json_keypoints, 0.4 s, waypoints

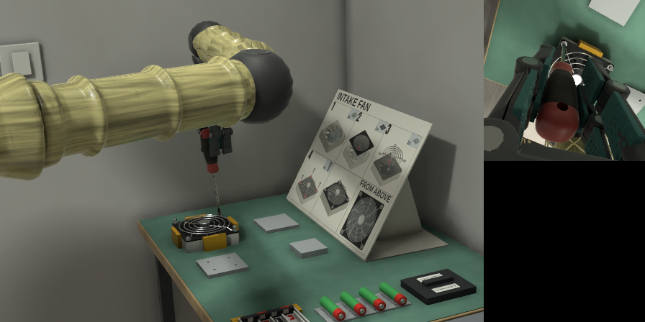R 803 226 196, 1 1 -100, -13 -99 -1, 31. Base. Camera -109 -1119 631, 57 78 -28, 80 -60 -6
{"arm": {"points": [802.5, 225.6, 316.5, 806.3, 251.5, 196.6, 800.0, 201.0, 196.3]}, "base": [0.0, 0.0, 0.000]}

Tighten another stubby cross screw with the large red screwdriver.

{"arm": {"points": [803.0, 221.5, 315.1, 810.4, 228.6, 195.1, 795.2, 215.6, 195.1]}}
